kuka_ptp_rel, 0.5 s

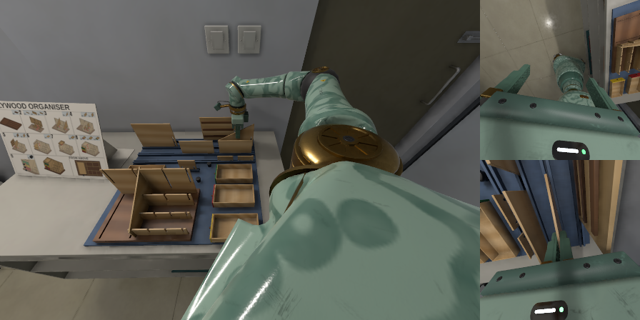R joints 92 83 -100 80 -114 88 -59, 405 -598 88, 0 0 -100, 49 -87 0, 3. L joints 142 48 -110 112 160 -113 97, 402 219 361, 0 0 -100, 0 -100 0, 110. Torso joints 325. Base. Head -62 46. Camera 109 -71 543, 33 -61 -72, -88 -48 0

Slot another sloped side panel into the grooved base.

R: PTP_REL {A1 7.06, A2 1.27, A3 4.81, A4 4.14, A5 -8.72, A6 15.93, A7 -11.92}
R: GRIP(0.3)
